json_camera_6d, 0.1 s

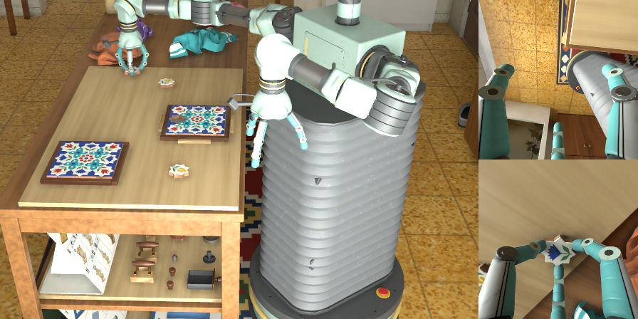R -392 -335 2339, -1 84 54, -6 -54 84, 47, tips 0 -29 147, 27 17 146, -27 17 146. L 73 -34 1523, -1 84 54, -56 -45 69, 142, tips 0 82 147, 71 -41 147, -71 -41 147. Base. Camera 1018, 1 -84 -54
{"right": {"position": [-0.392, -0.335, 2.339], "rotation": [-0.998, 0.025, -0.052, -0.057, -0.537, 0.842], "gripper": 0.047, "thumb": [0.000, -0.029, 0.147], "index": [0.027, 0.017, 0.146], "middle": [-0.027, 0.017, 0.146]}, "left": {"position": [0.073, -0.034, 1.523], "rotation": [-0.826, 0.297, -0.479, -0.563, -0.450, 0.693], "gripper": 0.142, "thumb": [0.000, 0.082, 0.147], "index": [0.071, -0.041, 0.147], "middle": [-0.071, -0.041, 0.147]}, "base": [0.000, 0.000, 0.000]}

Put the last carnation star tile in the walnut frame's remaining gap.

{"right": {"position": [-0.392, -0.335, 2.338], "rotation": [-0.998, 0.024, -0.052, -0.057, -0.537, 0.842], "gripper": 0.032, "thumb": [0.000, -0.022, 0.144], "index": [0.021, 0.012, 0.144], "middle": [-0.020, 0.012, 0.144]}, "left": {"position": [0.073, -0.034, 1.523], "rotation": [-0.826, 0.297, -0.479, -0.563, -0.450, 0.693], "gripper": 0.142, "thumb": [0.000, 0.082, 0.147], "index": [0.071, -0.041, 0.147], "middle": [-0.071, -0.041, 0.147]}, "base": [0.000, 0.000, 0.000]}
